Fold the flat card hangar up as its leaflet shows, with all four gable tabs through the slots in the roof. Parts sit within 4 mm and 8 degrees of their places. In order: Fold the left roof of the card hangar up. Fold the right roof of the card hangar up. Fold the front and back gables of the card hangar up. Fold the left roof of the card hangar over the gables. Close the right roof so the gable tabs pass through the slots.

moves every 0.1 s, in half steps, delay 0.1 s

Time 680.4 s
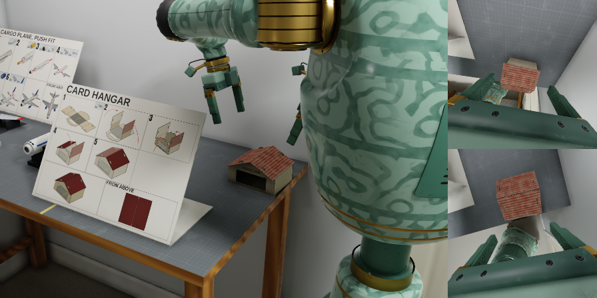C524 R556616534473595516553501585110e632598508 L510614563526595483555500584109e481539505

hold
hold
hold
hold
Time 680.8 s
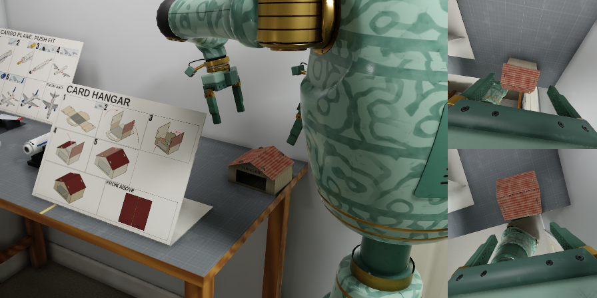C524 R556616534474595516553501585110e631598508 L510615563526595483555500583109e481539505

hold
hold
hold
hold
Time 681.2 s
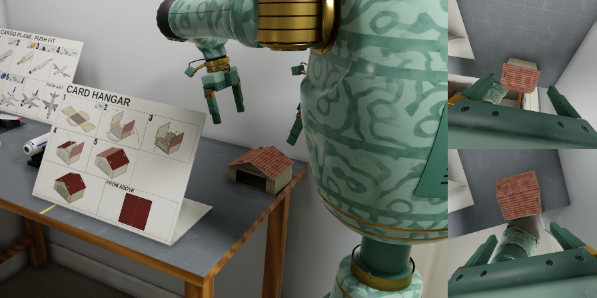C524 R556616534474595516553501585110e631598508 L511615563526595483555500583109e481539505

hold
hold
hold
hold
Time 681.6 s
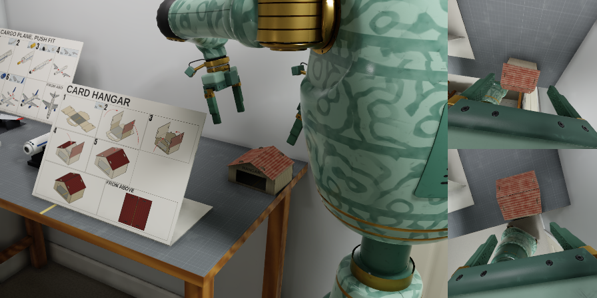C524 R556616534474595516553501585110e631598508 L511615563526595483555500583109e481539505

done
